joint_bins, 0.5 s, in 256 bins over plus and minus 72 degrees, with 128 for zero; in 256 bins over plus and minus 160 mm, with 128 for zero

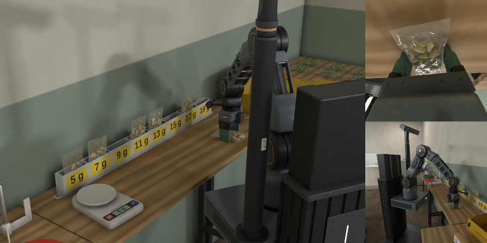R joints 6 24 112 0 43 -43, 477 -41 12, 0 0 -100, 60 -80 0, 70. Torso joints 386. Base. Camera -973 732 758, 85 -34 -39, -37 -93 0

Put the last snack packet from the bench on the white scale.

123 114 129 128 141 141 190 128 128 128 128
